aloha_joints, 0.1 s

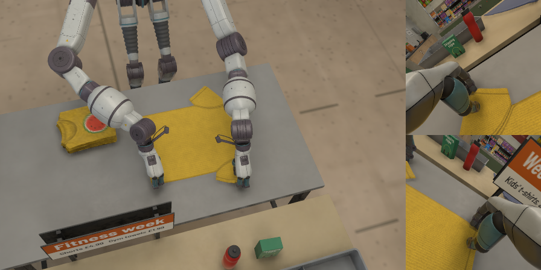R joints 91 32 -76 72 44 -57 47, 934 -163 21, 0 1 -100, 100 1 0, 33, tips 21 30 153, 30 85 154, 6 84 154. L joints 83 13 -37 46 27 -59 18, 1025 183 21, -1 0 -100, -100 0 1, 30, tips 21 -32 154, 30 -83 155, 6 -82 155. Torso joints 459. Base. Camera 1715 -312 1795, -46 20 -87, 28 96 7
[1.450, 0.234, -0.649, 0.810, 0.470, -1.037, 0.314, 0.25, 0.021, -0.032, 0.154, 0.030, -0.083, 0.155, 0.006, -0.082, 0.155, 1.584, 0.558, -1.321, 1.264, 0.767, -0.989, 0.828, 0.28, 0.021, 0.030, 0.153, 0.030, 0.085, 0.154, 0.006, 0.084, 0.154, 0.459, 0.000, 0.000, 0.000]

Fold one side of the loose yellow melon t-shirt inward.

[1.441, 0.237, -0.649, 0.818, 0.468, -1.033, 0.317, 0.17, 0.021, -0.038, 0.154, 0.030, -0.078, 0.155, 0.006, -0.076, 0.155, 1.578, 0.562, -1.321, 1.270, 0.758, -0.985, 0.835, 0.22, 0.021, 0.034, 0.153, 0.030, 0.080, 0.154, 0.006, 0.079, 0.154, 0.459, 0.000, 0.000, 0.000]
